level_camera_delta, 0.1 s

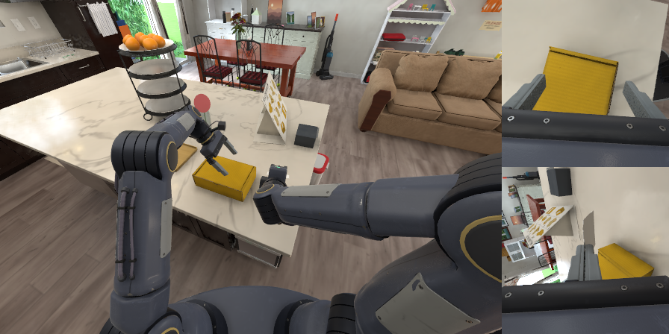R 89 464 407, 19 53 83, -12 85 -51, 0. L -87 516 531, 56 82 -11, -24 4 -97, 110. Base. Head 0 46. Camera 682, 0 72 70, 100 0 0

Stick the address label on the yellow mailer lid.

R498500501500500500501 L498501501500500500500 B519546478
